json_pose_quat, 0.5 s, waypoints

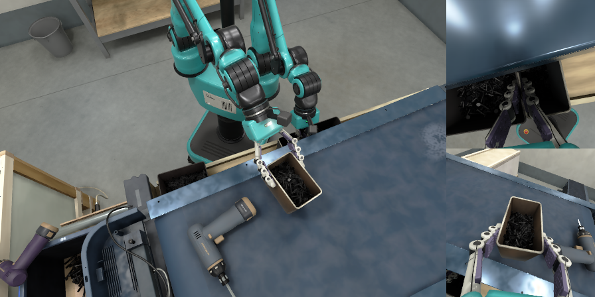R 494 411 337, 41 65 -65, 84 -54 0, 77. L 267 437 91, 24 24 -94, 71 -71 0, 5. Camera 749 404 936, -37 -24 -90, -44 90 -6
{"right": {"position": [0.494, 0.411, 0.337], "rotation": [0.204, -0.795, -0.437, -0.369], "gripper": 0.077}, "left": {"position": [0.267, 0.437, 0.091], "rotation": [0.065, -0.909, -0.378, -0.161], "gripper": 0.005}}

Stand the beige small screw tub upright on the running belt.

{"right": {"position": [0.501, 0.423, 0.304], "rotation": [0.229, -0.773, -0.425, -0.412], "gripper": 0.067}, "left": {"position": [0.266, 0.438, 0.091], "rotation": [0.067, -0.909, -0.379, -0.160], "gripper": 0.000}}
